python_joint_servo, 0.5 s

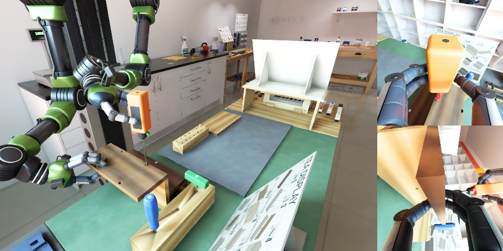R joints 53 -3 90 48 -102 -105, 420 -320 143, 56 83 1, 0 0 100, 8, tips 0 -13 144, 12 12 146, -12 12 146. L joints -63 23 89 -47 -54 153, 530 -239 313, 87 29 -41, 32 -95 1, 35, tips 0 26 145, 12 -26 145, -12 -25 145. Torso joints 727. Base. Camera 932 -538 534, -55 70 -46, 79 61 -1
right.servo_j([0.925, -0.060, 1.568, 0.840, -1.779, -1.834])
right.gripper.move(0.008)
right.move_thumb(0.000, -0.013, 0.144)
right.move_index(0.012, 0.012, 0.146)
right.move_middle(-0.012, 0.012, 0.146)
left.servo_j([-1.099, 0.394, 1.546, -0.822, -0.949, 2.664])
left.gripper.move(0.035)
left.move_thumb(0.000, 0.026, 0.145)
left.move_index(0.012, -0.026, 0.145)
left.move_middle(-0.012, -0.025, 0.145)
torso.move(0.727)
base.move(0.000, 0.000, 0.000)

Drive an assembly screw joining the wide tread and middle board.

right.servo_j([0.926, -0.058, 1.566, 0.838, -1.779, -1.835])
right.gripper.move(0.000)
right.move_thumb(0.000, 0.022, 0.121)
right.move_index(0.012, -0.023, 0.123)
right.move_middle(-0.012, -0.023, 0.123)
left.servo_j([-1.095, 0.380, 1.556, -0.795, -0.933, 2.641])
left.gripper.move(0.020)
left.move_thumb(0.000, -0.016, 0.120)
left.move_index(0.012, 0.007, 0.132)
left.move_middle(-0.012, 0.008, 0.132)
